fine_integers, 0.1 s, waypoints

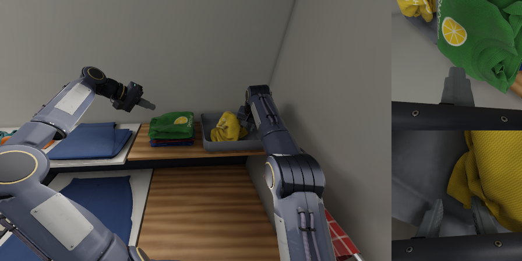R 695 -45 1224, 41 -2 -91, 19 98 7, 37. L 538 378 1347, 59 -52 -62, -23 63 -74, 0. Base. Head 17 36. Camera 57 28 1623, 78 24 -58, 30 -95 0
69518,-4525,122362,2785,27057,365,3727,53773,37815,134729,-6341,23804,-9949,0,0,0,0,3015,6201

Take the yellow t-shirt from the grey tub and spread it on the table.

69709,-4466,120562,2751,27346,122,3727,53837,37776,134785,-6323,23830,-9935,0,13,-5,3,2950,6214
